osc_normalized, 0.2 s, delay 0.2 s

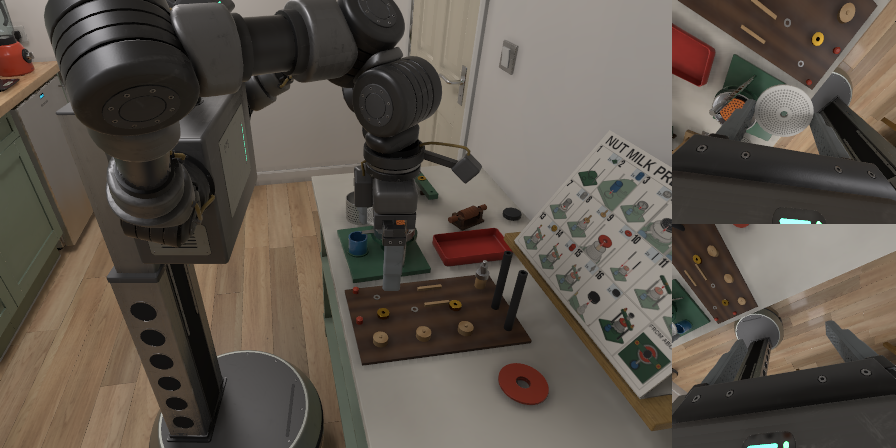R 422 -388 398, 0 0 -100, 0 -100 0, 110. L 440 -5 211, 1 0 -100, -88 -48 0, 77. Base. Camera 370 -865 768, -3 83 -56, 100 2 -2

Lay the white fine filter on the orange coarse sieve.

[0.000, 0.000, 0.000, 0.000, 0.000, 0.000, -1.00, 0.090, 0.191, -0.150, 0.000, 0.000, 0.000, -0.31, 0.000, 0.000, 0.000]
